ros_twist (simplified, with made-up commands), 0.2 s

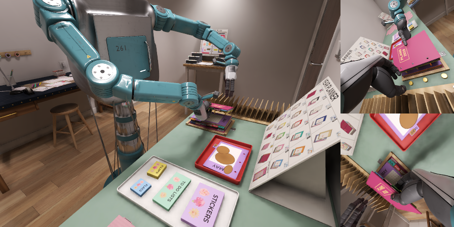R 425 190 112, -19 98 -4, 0 -4 -100, 12, tips 15 39 124, 21 67 125, 5 67 125. L 427 356 130, 0 0 -100, -58 81 0, 30, tips 15 -24 124, 21 -69 125, 4 -70 125. Base. Camera 794 -447 427, -63 64 -44, 72 69 -2

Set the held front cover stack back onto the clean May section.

right_twist: {linear: {x: 0.001, y: 0.000, z: -0.023}, angular: {x: 0.00, y: 0.00, z: 0.00}}
right_gripper: {position: 0.000}
right_thumb: {thumb_x: 0.000, thumb_y: 0.000, thumb_z: 0.000}
right_index: {index_x: 0.000, index_y: 0.000, index_z: 0.000}
right_middle: {middle_x: 0.000, middle_y: 0.000, middle_z: 0.000}
left_twist: {linear: {x: 0.000, y: 0.000, z: 0.000}, angular: {x: 0.00, y: 0.00, z: 0.00}}
left_gripper: {position: 0.031}
left_thumb: {thumb_x: 0.000, thumb_y: 0.000, thumb_z: 0.000}
left_index: {index_x: 0.000, index_y: 0.000, index_z: 0.000}
left_middle: {middle_x: 0.000, middle_y: 0.000, middle_z: 0.000}
cmd_vel: {linear: {x: 0.000, y: 0.000}, angular: {z: 0.00}}
